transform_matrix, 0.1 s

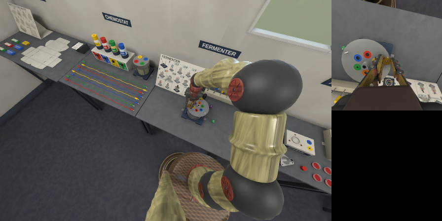R 490 220 957, -1 -1 -100, -19 98 -1, 24. Base. Camera 33 220 1722, 40 17 -90, 40 -92 0
matrix: -0.981 -0.192 -0.011 0.490 -0.192 0.981 -0.007 0.220 0.012 -0.005 -1.000 0.957; gripper: 0.024
base: 0.000 0.000 0.000

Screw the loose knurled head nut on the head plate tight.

matrix: -0.969 0.245 -0.013 0.490 0.245 0.969 -0.007 0.220 0.011 -0.010 -1.000 0.957; gripper: 0.020
